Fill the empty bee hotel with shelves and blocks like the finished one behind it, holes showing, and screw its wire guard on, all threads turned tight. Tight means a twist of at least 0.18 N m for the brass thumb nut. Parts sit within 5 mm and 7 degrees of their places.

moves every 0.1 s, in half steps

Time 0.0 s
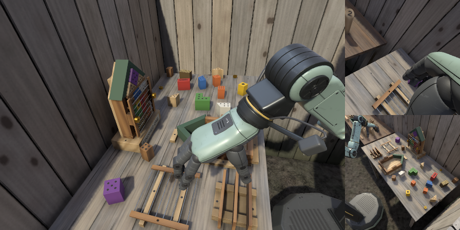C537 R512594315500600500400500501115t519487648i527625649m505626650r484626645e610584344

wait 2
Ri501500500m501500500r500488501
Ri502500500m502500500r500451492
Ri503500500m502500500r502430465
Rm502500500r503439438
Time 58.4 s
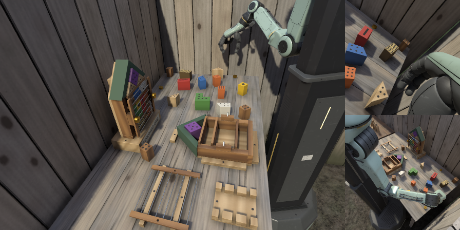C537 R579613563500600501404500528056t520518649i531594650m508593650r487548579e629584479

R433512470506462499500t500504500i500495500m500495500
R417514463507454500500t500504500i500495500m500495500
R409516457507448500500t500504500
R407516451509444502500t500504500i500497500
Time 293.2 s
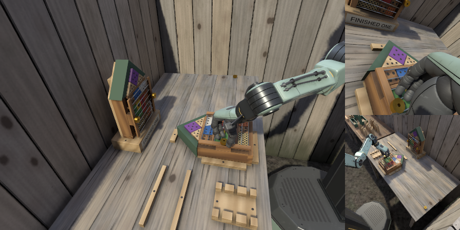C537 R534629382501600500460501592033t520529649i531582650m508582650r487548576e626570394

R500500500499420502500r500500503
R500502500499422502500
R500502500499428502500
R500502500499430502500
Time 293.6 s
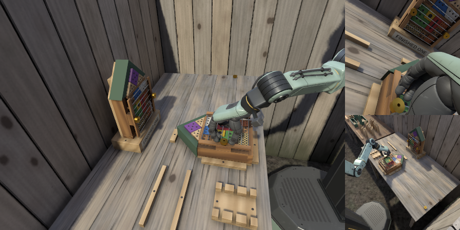C537 R534629382501600500413501549033t520530649i530582650m508582650r487548579e640578403

R500500500499434502500
R499500502499438502500
R499500502499440502500
R500502500497442500500
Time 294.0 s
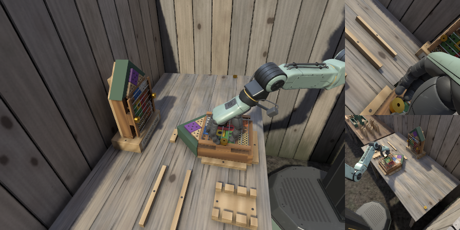C537 R534629382500600501400500509033t520530649i530582650m508582650r487548579e646580409

R498502499497444500500
R500502500498444499500
R500502500498442499500
R499500502498442499500
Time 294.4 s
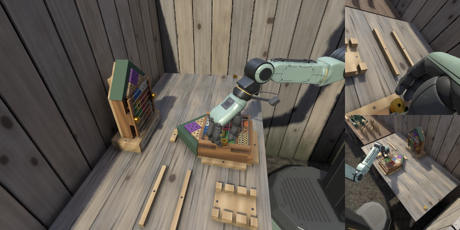C537 R534630382500600500408501460033t520530649i530582650m508582650r487548579e645580412

R499500502500442500500
R498500499499440502500
R500500500498438499500
R499500502498434499500
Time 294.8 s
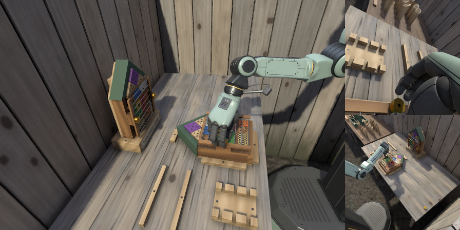C537 R534629382500600500436500423033t520530649i530582650m508582650r487548579e637578415

R499500502498430499500
R500502500500428497500t500503500i500497500m500496500
R500506500501428498500t500507500i500494500m500494500
R500508500500432500500t500510500i500491500
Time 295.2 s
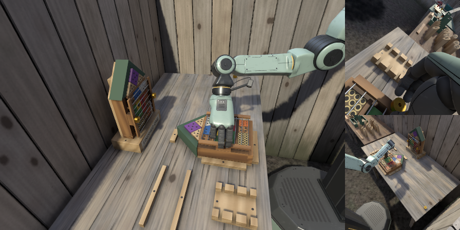C537 R534631382499600500485500401025t520534649i530578650m508578650r487548579e622570416

R500504500498458499500t500505500i500495500m500494499
R500500500500486497500t499499500i500495500m500495500
Rt499505498i500499499m500498499
Rt500510497i499496498m500497498r500500497
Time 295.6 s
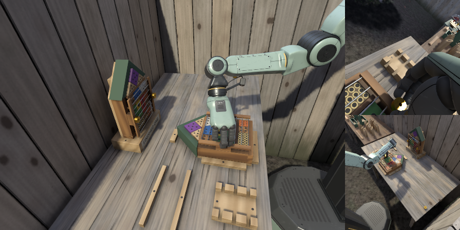C537 R534631382500600500497500400021t520534649i531575650m508574650r487548579e615566416

R500502500500506500500t501515496i499495498m500496497
R498502499500534500500m500496498r500500496
R498500499502566501500r500500497
R501500498502576501500m500496499r500500497
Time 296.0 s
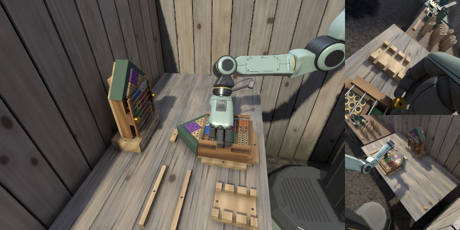C537 R534631382501600500465501406019t520536648i531575650m508574649r487549575e623571416

R500500497500576500500r500500497
R498502499500572500500r500501497
R498500499500568503500
R500500497500564503500t502513497r500501497
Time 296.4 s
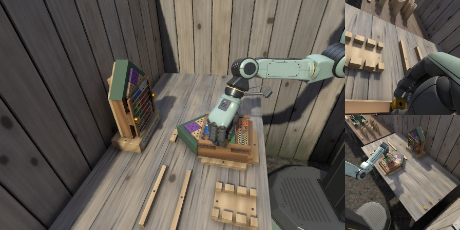C537 R534631382501600500423501437019t519536649i531574650m508574649r487549571e638578414

R498500499502562501500
R498502499502560501500r500501497
R498502499502558501500
R498500499500558500500
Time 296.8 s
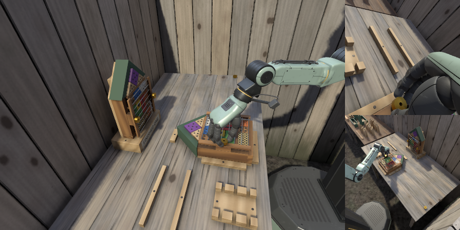C537 R534631382501600500403501477019t519536649i531574650m508574649r487551568e645580412

R498500499500556500500r500501499
R498502499502556501500
R498500499502558501500
R498500499502560501500
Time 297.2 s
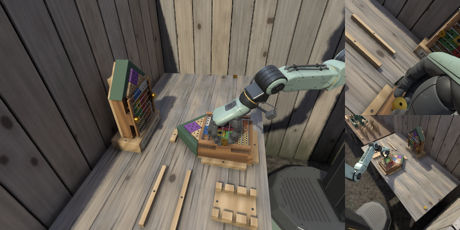C537 R534631382500600500402500520019t519536649i531574650m508575650r487551567e646580409

R498502499503564500500
R497500500501566498500
R499500502501570498500t504513496i499495498
R499502502503574500500
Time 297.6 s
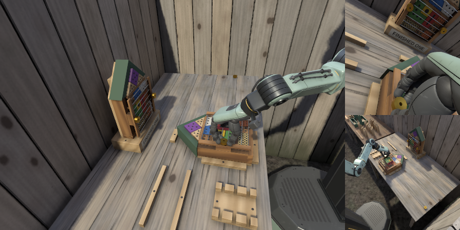C537 R534631382500600500424501565019t520536649i531575650m508574650r487551567e639577402

R498502499503578500500
R500500500501580498500
R499500502501580498500
R499500502501576498500
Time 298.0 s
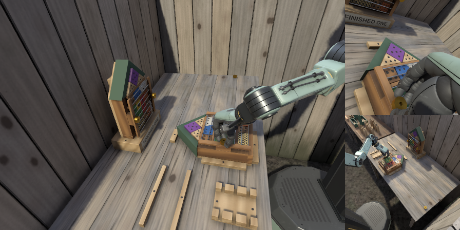C537 R534631382500600500467500594019t521536648i531575649m508574649r487551567e625568393

R499500502501570498500
R499500502501562498500
R499500502501554498500
R499500502500548500500t502512497
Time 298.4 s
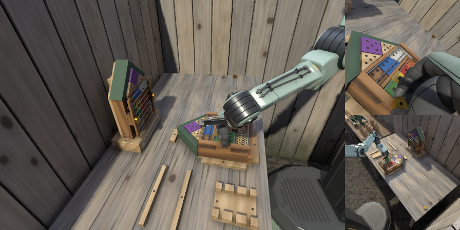C537 R534631382500600500518500598019t520536648i531575649m508574649r487551567e610555387

R499498502498542499500t501507498i500497499m500497499
R499498502500534497500t500501500i500499500m500499500
Rt500499500i500501500m500501500
R500496500500490500500
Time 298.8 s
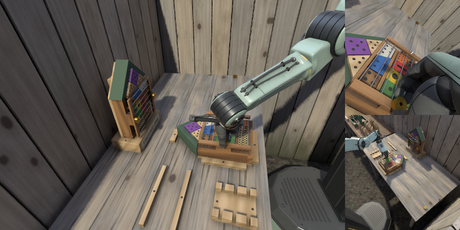C537 R534631382500600500535500594022t520535648i531576650m508576650r487551567e600544384

R502494501500472500500t501499500i500501500m500501500
R503494502500468500500i500501500m500501500
R502494501500464500500t500496500i500504500m500504500
R500498500500454500500
